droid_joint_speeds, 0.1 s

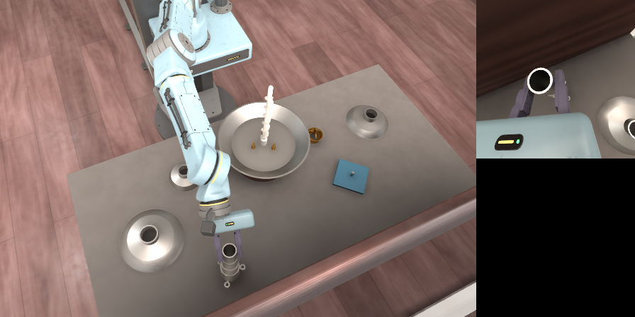R joints 24 69 38 38 -67 29 -159, 907 -208 232, 82 -19 -54, -23 -97 0, 31. Torso joints 450. Base. Camera 1092 -260 991, -45 21 -87, 41 91 1

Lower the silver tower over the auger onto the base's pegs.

[-0.09, -0.63, -0.49, 0.68, -0.19, -0.03, 0.93, 0.74, 0.000, 0.000, 0.000, 0.00]
